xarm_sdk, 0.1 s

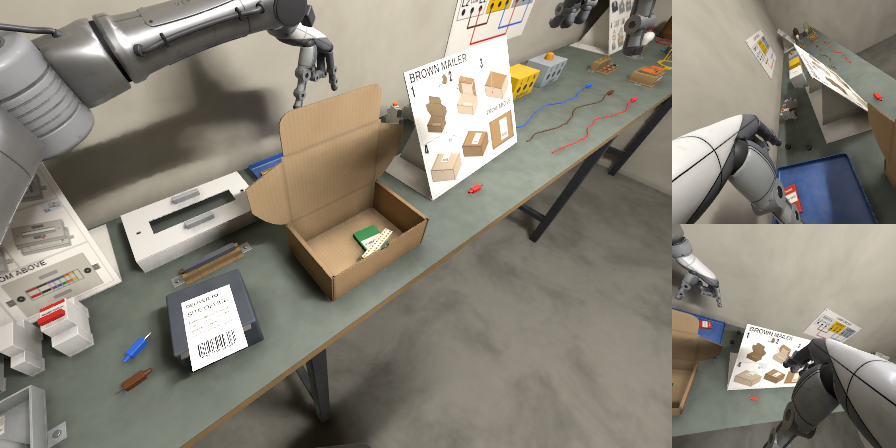R 551 -375 399, 0 0 -100, 100 0 0, 104, tips 9 -10 133, 25 112 135, 7 113 135, -11 113 131. L 776 -26 233, -4 -3 -100, -79 62 1, 73, tips 9 10 133, 17 -112 134, 7 -47 80, -11 -44 71. Base. Camera 136 -9 507, 68 -6 -73, -9 -100 0
right.set_servo_cartesian([550.9, -375.4, 399.5, -179.9, -0.1, 90.0])
right.set_gripper_position(850)
right.move_thumb(8.8, -10.0, 133.1)
right.move_index(24.9, 112.2, 134.9)
right.move_middle(6.5, 112.7, 135.3)
right.move_ring(-11.4, 113.1, 131.3)
left.set_servo_cartesian([776.0, -26.2, 232.9, 179.3, -2.8, -128.2])
left.set_gripper_position(601)
left.move_thumb(8.8, 10.1, 133.0)
left.move_index(16.9, -111.9, 134.4)
left.move_middle(6.7, -47.0, 80.1)
left.move_ring(-11.0, -43.6, 70.9)
base.move(0.0, 0.0, 0.0)

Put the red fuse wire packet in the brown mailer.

right.set_servo_cartesian([551.3, -375.4, 399.4, -179.9, -0.1, 90.0])
left.set_servo_cartesian([805.6, -15.5, 182.6, 179.9, -1.8, -125.7])
left.set_gripper_position(600)
left.move_thumb(8.9, 10.1, 133.3)
left.move_index(16.8, -111.8, 134.5)
left.move_middle(6.7, -47.0, 80.3)
left.move_ring(-11.0, -43.6, 71.0)
base.move(0.0, -0.2, 0.0)
